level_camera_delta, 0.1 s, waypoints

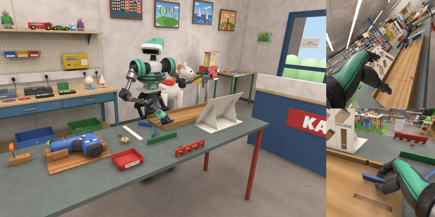R 48 658 1562, 45 84 30, 58 -2 -82, 16, tips 15 29 124, 23 61 125, 6 61 125, -10 42 57, -22 41 51. L 424 455 2080, -16 82 -55, 23 57 79, 96, tips 15 12 123, 21 -106 124, 4 -106 125, -13 -107 122, -28 -104 102. Base. Camera 697, 1 33 94, 100 -2 0

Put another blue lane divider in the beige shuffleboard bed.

R500500501499500500515t500494500i501509500m500509500r500498505l500498505 L500500500500499500500t500500500 B500500500
